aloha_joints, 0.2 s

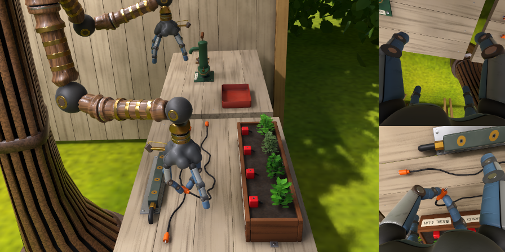R joints 90 4 -47 95 3 -98 -60, 421 -575 910, 0 1 -100, 95 31 0, 12, tips 0 -16 178, 122 0 175, 1 16 179, -121 0 174. L joints 67 32 -73 102 32 -109 140, 610 367 1065, 0 0 -100, 57 -82 0, 195, tips 0 110 179, 110 0 179, 0 -110 179, -110 0 179. Torso joints 646. Base. Camera 161 -1708 1731, 22 86 -46, 96 -28 -6
[1.167, 0.552, -1.277, 1.780, 0.558, -1.900, 2.445, 1.00, 0.000, 0.110, 0.179, 0.110, 0.000, 0.179, 0.000, -0.110, 0.179, -0.110, 0.000, 0.179, 1.564, 0.068, -0.826, 1.661, 0.059, -1.713, -1.043, 0.06, 0.000, -0.016, 0.178, 0.122, 0.000, 0.175, 0.001, 0.016, 0.179, -0.121, 0.000, 0.174, 0.646, 0.000, 0.000, 0.000]

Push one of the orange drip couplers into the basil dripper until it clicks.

[1.167, 0.552, -1.276, 1.779, 0.558, -1.900, 2.444, 1.00, 0.000, 0.110, 0.179, 0.110, 0.000, 0.179, 0.000, -0.110, 0.179, -0.110, 0.000, 0.179, 1.548, 0.027, -0.793, 1.689, 0.021, -1.711, -0.767, 0.00, 0.000, -0.011, 0.176, 0.121, 0.000, 0.175, 0.000, 0.010, 0.175, -0.121, 0.000, 0.174, 0.646, 0.000, 0.000, 0.000]
